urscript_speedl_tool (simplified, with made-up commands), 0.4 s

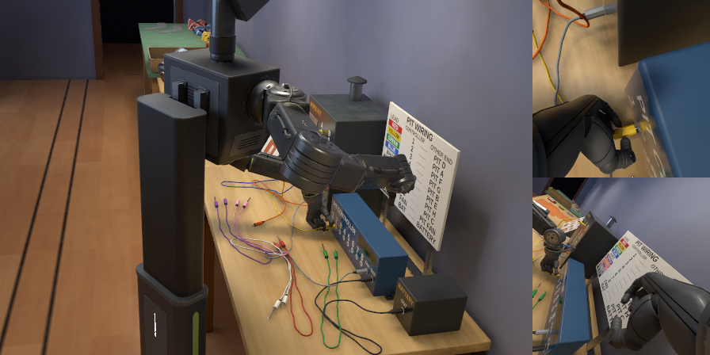R 363 649 1320, 12 94 32, 35 -34 87, 13, tips 14 21 91, 14 58 92, 6 37 62, -8 34 56, -18 33 50. L 266 956 1681, 60 61 -51, 27 -76 -59, 10, tips 15 -24 91, 14 -56 92, 5 -37 61, -8 -34 53, -19 -33 47. Base. Camera 994, 2 42 91, 100 -5 0

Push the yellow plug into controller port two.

right: speedl(in_tool([0.002, 0.000, -0.001, 0.00, 0.00, 0.00]), a=5)
right: rq_move(213)
right: set_thumb([0.000, 0.000, 0.000])
right: set_index([0.000, 0.000, 0.000])
right: set_middle([0.000, 0.000, 0.000])
right: set_ring([0.000, 0.000, 0.000])
right: set_little([0.000, 0.000, 0.000])
left: speedl(in_tool([-0.019, 0.001, -0.011, -0.09, 0.02, 0.18]), a=5)
left: rq_move(249)
left: set_thumb([-0.001, -0.012, 0.000])
left: set_index([0.003, 0.018, 0.000])
left: set_middle([0.000, 0.000, 0.003])
left: set_ring([0.000, 0.000, 0.004])
left: set_little([0.002, 0.000, 0.006])
set_base([0.000, 0.000, 0.000])
